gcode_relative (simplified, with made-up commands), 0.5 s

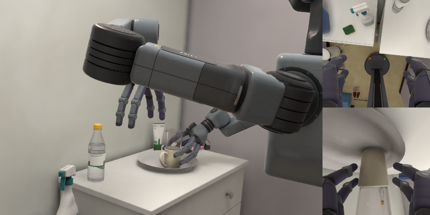R 644 -412 68, 47 62 -63, -80 60 0, 93, tips 22 -58 176, 22 54 175, -22 54 176, -22 -58 176. L 534 32 305, 0 0 -100, 0 -100 0, 151, tips 22 88 176, 22 -88 176, -22 -88 176, -22 88 176. Camera -120 1051 544, 49 -85 -16, -86 -51 6

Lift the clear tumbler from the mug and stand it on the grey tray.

T1 G91 G1 X1.5 Y0.6 Z26.0 A-5.1 B2.9 C2.9 S94.3
T1 M100 (index) 0.0 0.6 1.2
